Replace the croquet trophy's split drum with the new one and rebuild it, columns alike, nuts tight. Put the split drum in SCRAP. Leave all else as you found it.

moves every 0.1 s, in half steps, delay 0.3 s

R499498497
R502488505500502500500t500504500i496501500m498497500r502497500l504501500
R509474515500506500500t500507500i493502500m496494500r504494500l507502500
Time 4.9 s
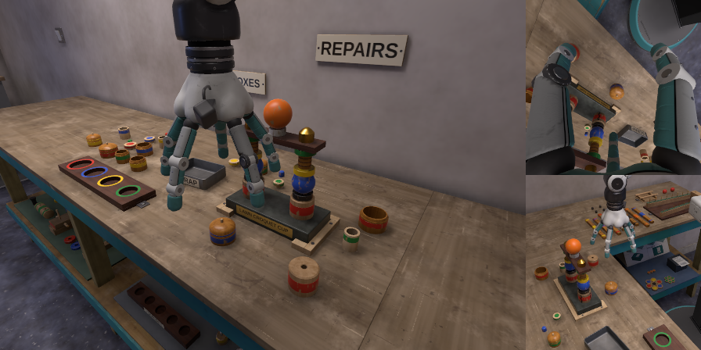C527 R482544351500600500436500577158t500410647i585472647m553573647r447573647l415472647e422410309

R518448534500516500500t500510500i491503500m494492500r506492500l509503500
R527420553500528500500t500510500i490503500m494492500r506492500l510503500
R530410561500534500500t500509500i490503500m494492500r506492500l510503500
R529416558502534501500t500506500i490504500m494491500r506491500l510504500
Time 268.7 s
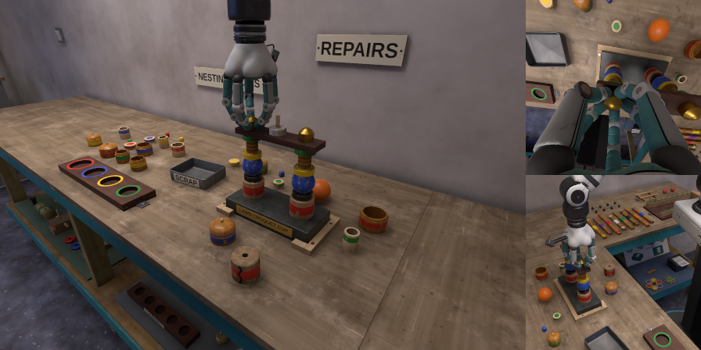C527 R493538400500600500507500400020t500481646i517493645m512513646r491515646l482497646e436415339

R499498497500492500500i477515483m477482480l529501481
hold
hold
Ri478515483m477481481l529501481
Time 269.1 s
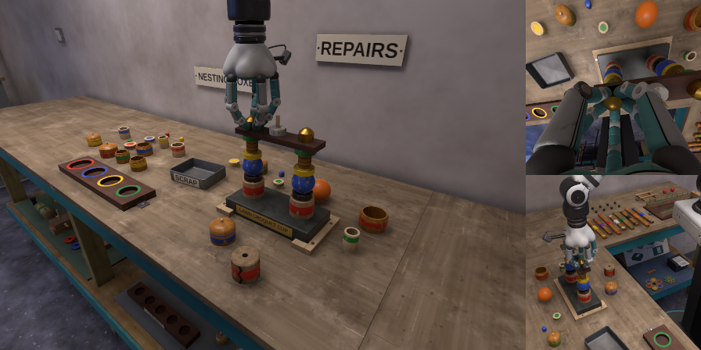C527 R493538400500600500479500402020t500481646i517492645m513513646r492516646l482497645e436415339

hold
Rt500514493i483509490m485485488r509479487l521503488
Rt500504498i495503497m495496497r502493497l507501497
Rt500499500i500499500m500500499r499500500l499500500
Rm500501500r499500500
Rt500499499i500500499r499500499
Ri501501499m499500499r499500499l500499499
Rt500497499i503500499m501502499r498502499l497498499
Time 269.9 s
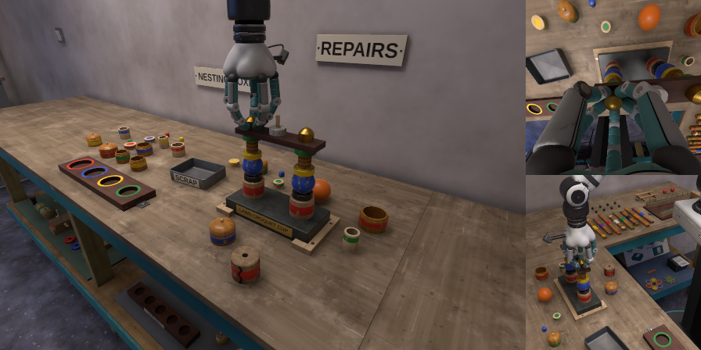C527 R493538400500600500487500401024t500480646i519492646m513515646r490517647l480496646e436415339

Rt500492500i508499500m504508499r494506500l493496500
R500494496t500489501i512498501m506512500r492509500l489495501
R500476496t500488501i512497501m507512501r491510501l488495501
R503456497t500489501i512496501m507511501r492510501l488495501
R513444499500492500500t500489500i511496500m506509500r492509500l489496500
R532442503500480500500t500489500i511496500m506509500r493509500l489496500
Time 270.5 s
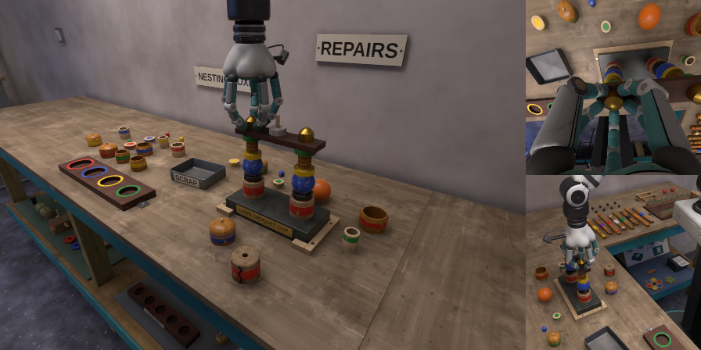C527 R493537400500600500486500401038t500472646i525491646m516521646r485522646l475493646e436415339

R569452512500464500500t500491500i509497500m505507500r494508500l491497500
R601472517500448500500t500495500
R619502521500432500500
R618532520502420501500
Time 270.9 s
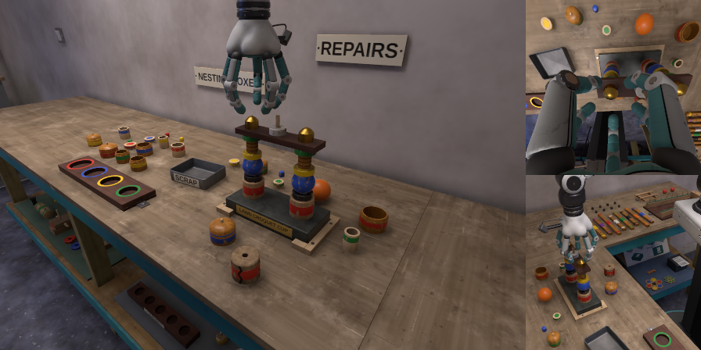C527 R496527400500600500493500400066t500458646i539487646m524533646r476533647l461488646e435413337

R598566516502412501500
R576592511501410498500
R551612507502412496500
R531622504503418499500
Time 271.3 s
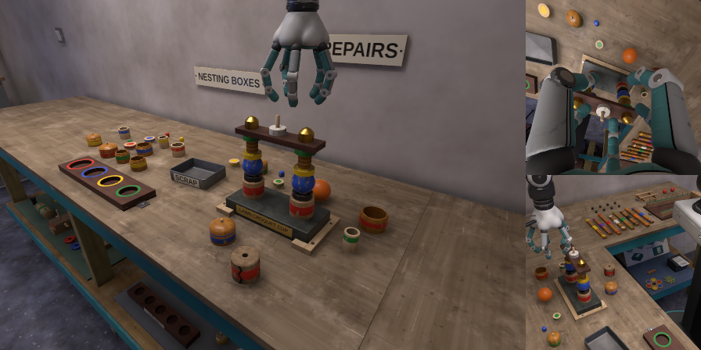C527 R520527405499600500541500409077t500453646i544485646m527537646r472538647l456486647e449425343

R514614502503432499500
R507600499501450498500
R502574496501466498500
R499554497501478498500
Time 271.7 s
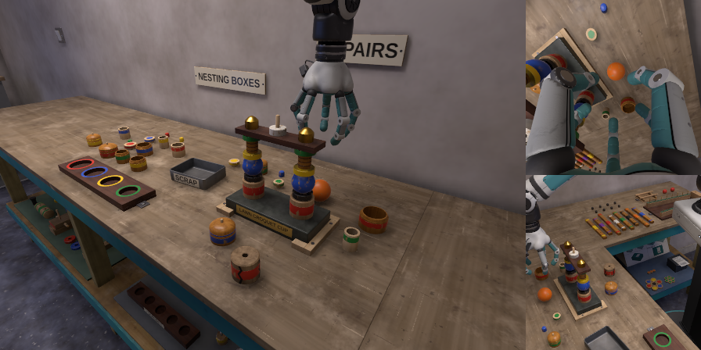C527 R533550408499600500588501452077t500453646i545485646m527537646r472538647l455486647e461443350

R499534497501486498500
R498520499501492498500
R498510499
R499502497502498501500
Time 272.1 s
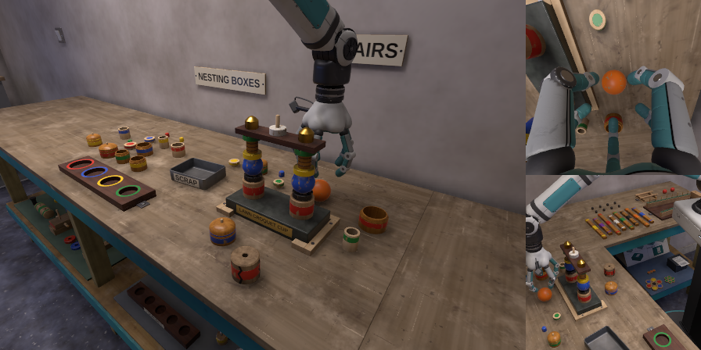C527 R534567408499600500598501479078t500453646i545485646m527537646r472538647l455486647e465452353

hold
R499498497500500500500
hold
hold
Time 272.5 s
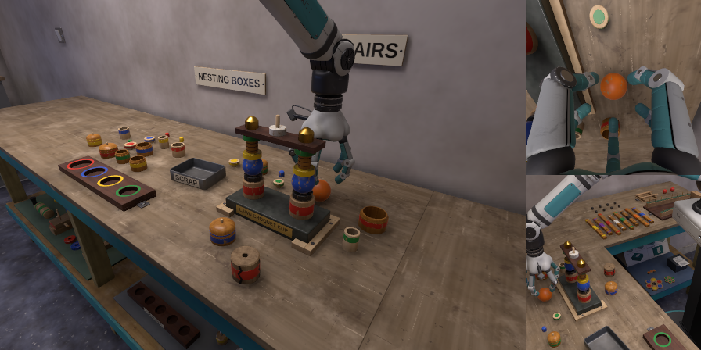C527 R533571408500600500599500484078t500453646i545485646m527537646r472538647l455486647e466454354

R501512498t500502500i498501500m499499500r501498500l502500500
R502526496t500505500i496502500m497496500r503496500l505501500
R500540496r503496500
R498546495t500505500i496501500m497496500r503496500l505502500
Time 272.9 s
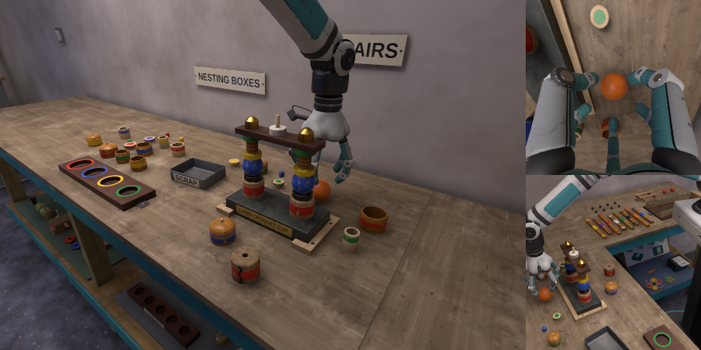C527 R533571408500600500599500484078t500453646i545485646m527537646r472538647l455486647e466454354

R499542497t500504500i496501500m497496500r503496500l505502500
R499532497t500504500i496501500r503496500l505502500
R499516497t500504500i496501500m497496500r503496500l505501500
Rt500504500i496501500m497496500r503496500l505501500
